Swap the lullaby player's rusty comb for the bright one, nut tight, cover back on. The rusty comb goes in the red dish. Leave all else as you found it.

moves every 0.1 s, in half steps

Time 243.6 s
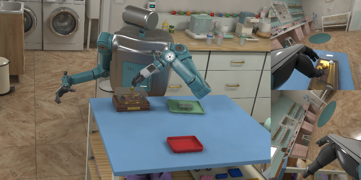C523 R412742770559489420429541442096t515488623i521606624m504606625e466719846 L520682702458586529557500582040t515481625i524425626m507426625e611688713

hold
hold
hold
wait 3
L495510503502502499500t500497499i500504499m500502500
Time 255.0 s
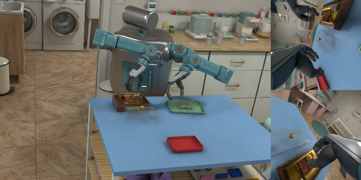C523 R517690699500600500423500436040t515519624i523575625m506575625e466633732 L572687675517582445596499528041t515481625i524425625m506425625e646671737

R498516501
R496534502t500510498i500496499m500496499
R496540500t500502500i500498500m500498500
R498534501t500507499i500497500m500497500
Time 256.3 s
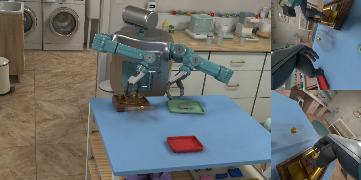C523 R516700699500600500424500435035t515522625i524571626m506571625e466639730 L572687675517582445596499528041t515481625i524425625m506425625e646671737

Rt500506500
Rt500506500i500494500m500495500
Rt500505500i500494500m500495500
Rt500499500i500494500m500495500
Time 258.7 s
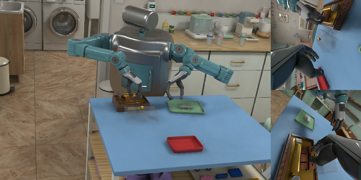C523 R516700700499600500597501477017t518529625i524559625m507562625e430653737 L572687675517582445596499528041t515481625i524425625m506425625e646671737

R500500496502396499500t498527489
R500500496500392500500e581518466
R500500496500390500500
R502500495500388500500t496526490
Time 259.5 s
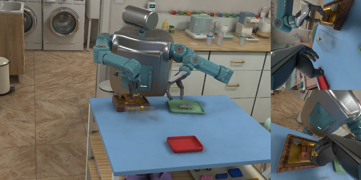C523 R515700700501600500525500597017t517530624i524560626m507564626e469654728 L572687675517582445596499528041t515481625i524425625m506425625e646671737

hold
R504500500498498501500
L502500499
hold
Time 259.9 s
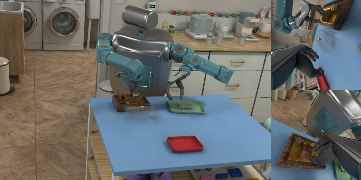C523 R515700700500600500518500598017t516530624i524560625m506564626e471654728 L572687675517582445596499528041t515481625i524425625m506425625e646671737

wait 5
R506500499500502500500t498517495i498492497m500490496
R504500500500506500500t499504499i500498499m500498499
R504502500500512500500t500499500i500501500m500501500
R504502500500524500500t500499500i500501500m500501500
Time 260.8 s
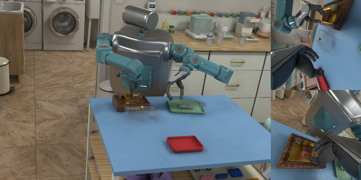C523 R515700700500600500522500598020t516528624i525561626m507565626e470654728 L572687675517582445596499528041t515481625i524425625m506425625e646671737

R504502500500558500500t500499500i499502500m500502500e439500499
R504502500500594500500t500498500i499502500m500502500
R502500499502610499500t499495500i499507500m500505500
R502498499501614497500t499496500i500507500m500503500e380496524
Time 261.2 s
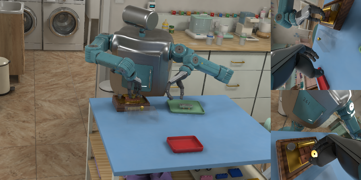C523 R516700700499600499571501570026t516525624i524566626m507568626e452655730 L572687675517582445596499528041t515481625i524425625m506425625e646671737

R503498501501616497500t499499500i500505499
R503498501501614497500i500501500e406466536
R503498501501606497500i500499500e432446534
R502498499501596497500e460422531
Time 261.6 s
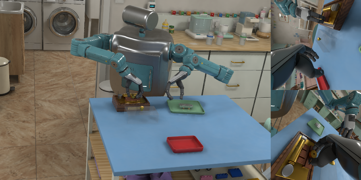C523 R516700699498600499600502496031t515524624i524570626m507570626e433648736 L572687675517582445596499528041t515481625i524425625m506425625e646671737

R502498499500588496500
R501498502500578496500
R501500502501572497500
R501502502502574499500e522460504 Le500502500
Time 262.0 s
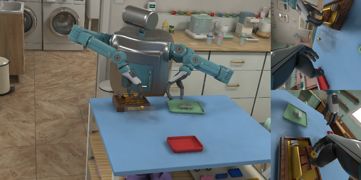C523 R516700699500600500581500441030t515524625i524569626m507570626e433631741 L572687675517582445596499528041t515481625i524425625m506425625e646671737

R500500500500582500500e517508489
R501498497499588498500
R500498496499598498500
R501498497500608500500
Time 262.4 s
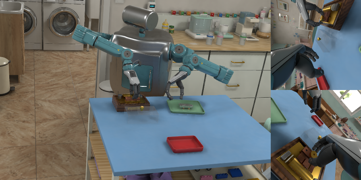C523 R516700699500600501530501404030t515524625i524569626m507570626e440630738 L572687675517582445596499528041t515481625i524425625m506425625e646672737

R499500498498614501500
R499500498498614501500
R500500500500614500500e592534474
R500500500500610500500e579576470
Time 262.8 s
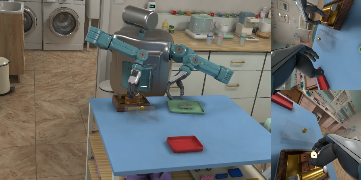C523 R516700699501600499450500414031t515524625i524569626m507570626e459632733 L572687675517582445596499528041t515481625i524425625m506425625e646671737

R499502503501576502500e547570479
R497504504504532503500
R499502503503508501500
R501500502
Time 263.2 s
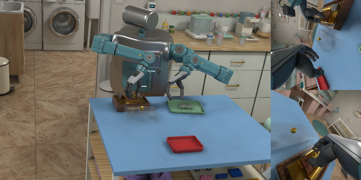C523 R516700699500600500423500436030t515524625i524569626m507570626e465641730 L572687675517582445596499528041t515481625i524425625m506425625e646671737

Rt500502500i500498500m500497500
Rt500506500i500494500m500494500
Rm500494500
Rt500501500i500494500m500494500
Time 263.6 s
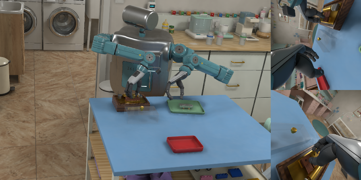C523 R516700699500600500423500436023t515527625i524565626m507565626e465641730 L572687675517582445596499528041t515481625i524425625m506425625e646671737

Ri500494500m500499500
Ri500494500m500499499
Rt500505499i500498499m500496498
Rt501511497i499497498m499493497
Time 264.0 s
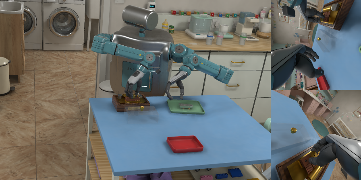C523 R516700699500600500423500436021t515526625i524561626m507563626e465641730 L572687675517582445596499528041t515481625i524425625m506425625e646671737

R500500500500496500500t501514497i499495498m499492498
R500500500500462500500
R500500500500418500500
R500500500500392500500t500513496m500493497e411488513
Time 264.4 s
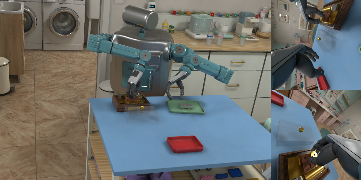C523 R516700699500600500454500411019t516528625i524560625m506562626e458640730 L572687675517582445596499528041t515481625i524425625m506425625e646671737

R500500500500384500500t500515496i498494498m500493497
R500500500500384500500t499517495m500492496
R500500500500384500500i498493498e401516530
R498500501500392500500m500492497
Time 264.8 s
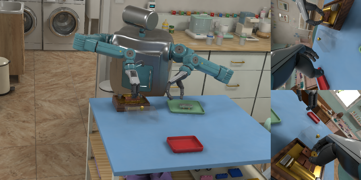C523 R516700700499600500536501407018t517528624i524560625m506562625e438641735 L572687675517582445596499528041t515481625i524425625m506425625e646671737

R498500501500400500500e441510525
R497500499502408499500e464504518
R497500499501414497500
R499500498501416497500
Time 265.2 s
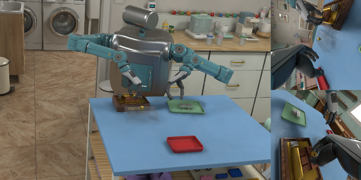C523 R516700700499600500586500449018t517528624i524561626m506563626e429644739 L572687675517582445596499528041t515481625i524425625m506425625e646671737

R498502496502414499500t497516495e508542489
R498500496500412500500
R498500496500408500500
R498502496500398500500
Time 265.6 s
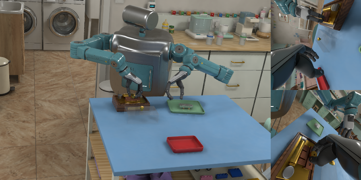C523 R516700700500600499599501513018t517528624i524561626m506563626e433653736 L572687675517582445596499528041t515481625i524425625m506425625e646671737

R498502496501388502500e592524465
R499502498501384502500
R501502497503384501500e623488474
R501502497503384501500e631476486
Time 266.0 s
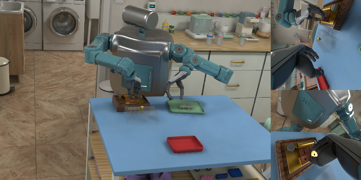C523 R516700700500600500556500583018t516529624i524561626m506563626e455656729 L572687675517582445596499528041t515481625i524425625m506425625e646671737

R501500497501392502500t496515496i499492497
R502500499501430502500
hold
hold
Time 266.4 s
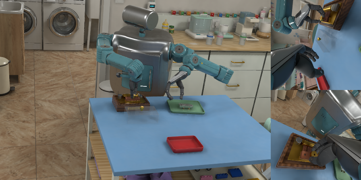C523 R515700700500600500518499598018t515529624i524560625m506563626e472654729 L572687675517582445596499528041t515481625i524425625m506425625e646671737

R502500499498500501500
hold
R502500499500500500500
R500500500
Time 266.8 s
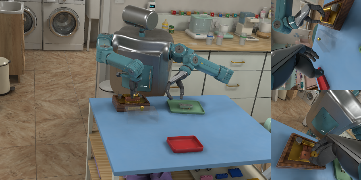C523 R515700700500600500518500598018t515529624i524560625m506563626e471654729 L572687675517582445596499528041t515481625i524425625m506425625e646671737

hold
hold
hold
R500500500
hold
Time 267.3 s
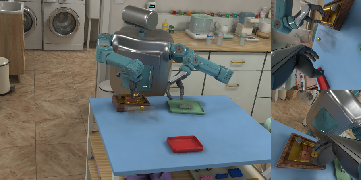C523 R515700700500600500518500598018t514528624i524560625m506563626e471654728 L572687675517582445596499528041t515481625i524425625m506425625e646671737

hold
hold
Ri499494498
R502500499500502500500t500507498i499497499m500495498
R504500500500506500500t500499500i500501500m500500501
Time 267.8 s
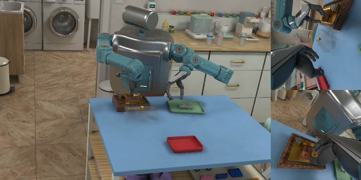C523 R515700700500600500518500598019t514528624i524560625m506564626e471654729 L572687675517582445596499528041t515481625i524425625m506425625e646671737

R504500500500512500500m500501500e491490500
R504500498500522500500t500499500i500501500m500502500
R502502499500556500500t499498500i500502500m500502499
R502502499500592500500t499497500i500503500m500503500
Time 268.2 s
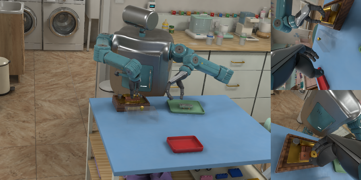C523 R516700700500600500539500592024t514526625i525563626m506566626e465653728 L572687675517582445596499528041t515481625i524425625m506425625e646671737

R500500500500610500500t500496500i499507500m500505500e376502515
R500498500499614498500t501499500i499507500m500503500
R500498500499614498500i499504500m500501499e389480533
R500498500499612498500t501501500i500500499
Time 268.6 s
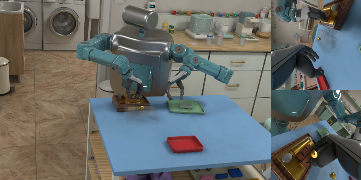C523 R516700700498600500594502534031t514523625i524570626m506569626e440651733 L572687675517582445596499528041t515481625i524425625m506425625e646671737

R502498499500604496500i500499500e431446537
R502500499500596496500
R500500500499586498500
R501498502499578498500
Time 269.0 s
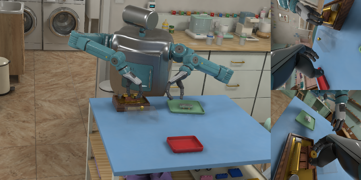C523 R516700699499600500593501464030t515524625i524569626m506569625e431638739 L572687675517582445596499528041t515481625i524425625m506425625e646671737

R500498500499572498500
R500500500502572499500e521454507
R500502500502578499500e518500491 Le499502498
R501500497499586498500e522520482
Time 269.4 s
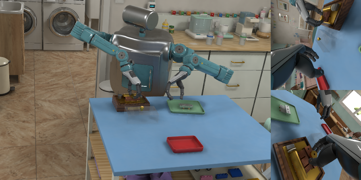C523 R516700700499600501561501421030t515524625i524569626m506569625e435628741 L572687675517582445596499528041t515481625i524425625m506425625e646671737

R501498497497596499500
R502498499500606500500e577486475
R501500497500612500500
R499500498498614501500
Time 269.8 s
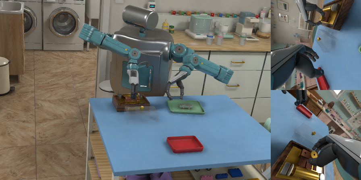C523 R516700699501600501491501400030t515524625i524569626m506569625e449628736 L572687675517582445596499528041t515481625i524425625m506425625e646671737

R498498501498614501500e587538472
R499500503500612500500e573578468
R498502501503580501500
R499502503504536503500
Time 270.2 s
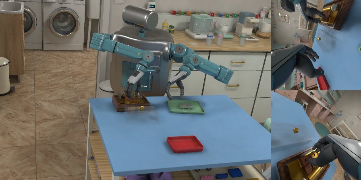C523 R516700699501600500426500433030t515524625i524569626m506569625e464638731 L572687675517582445596499528041t515481625i524425625m506425625e646671737

R499500503501510502500
hold
R500502500
hold
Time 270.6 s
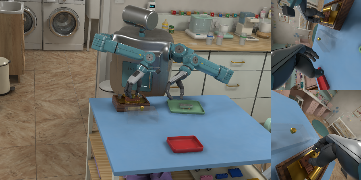C523 R516700699500600500423500436030t515524625i524569626m506569625e465639730 L572687675517582445596499528041t515481625i524425625m506425625e646671737

hold
Rt500505500i500496500m500496500
Rt500506500i500495500m500495500
Rt500506500i500494500m500495500
Rt500500499i500494500m500495500
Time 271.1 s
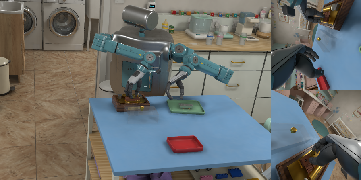C523 R516700699500600500423500436023t515527625i524565626m506565625e465639730 L572687675517582445596499528041t515481625i524425625m506425625e646671737

Ri500494500m500495500
Rt500503499i500499499m500499499
Rt501511498i500498499m500498498
Rt502517496i499496498m500496497
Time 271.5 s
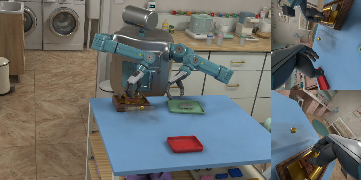C523 R516700699500600500423500436021t515527624i524562625m506563625e465639730 L572687675517582445596499528041t515481625i524425625m506425625e646671737

R500500500500486500500t502519495i499493498m500493497
R499500498500444500500e453504501
R501500497500404500500
R501500497500386500500e396514512
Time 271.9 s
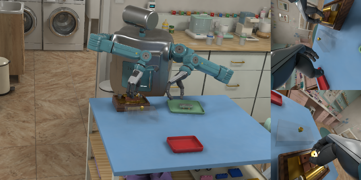C523 R516700699500600500452500412019t515528624i524561625m506563625e457639731 L572687675517582445596499528041t515481625i524425625m506425625e646671737

R502498499500384500500
R502500499500384500500
R500500500500384500500
R500500500501392497500e425518529
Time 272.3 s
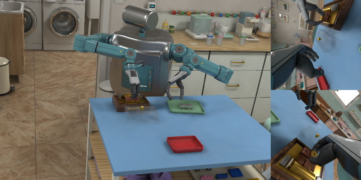C523 R516700700499600500534501406019t515528624i524561625m506563625e436644736 L572687675517582445596499528041t515481625i524425625m506425625e646671737

R500500500501400497500
R500500500499406498500
R502500499499410498500
R502500499500412500500
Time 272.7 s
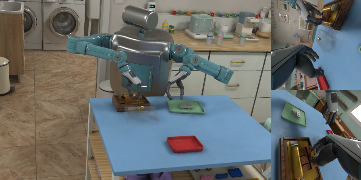C523 R516700700499600500587501450019t516529624i524562625m506563625e429648739 L572687675517582445596499528041t515481625i524425625m506425625e646672737

R500500500502408499500e523556484
R500500500502402499500
R500500500502394499500t499516495i498492497
R500500500500388500500
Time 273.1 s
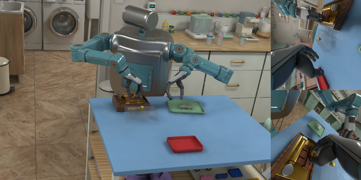C523 R516700700499600500598501519018t516529624i524562625m506563625e437658734 L572687675517582445596499528041t515481625i524425625m506425625e646671737

R500500500500384500500
R501500502501382502500e619482474
R501500502501382502500e627458481
R500500500501386502500e627456495
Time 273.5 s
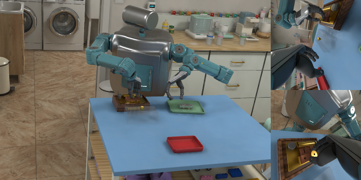C523 R516700700501600500550500586019t515529624i524562625m506563625e460656728 L572687675517582445596499528041t515481625i524425625m506425625e646671737

R500498500501422502500
hold
hold
R501500502499498503500
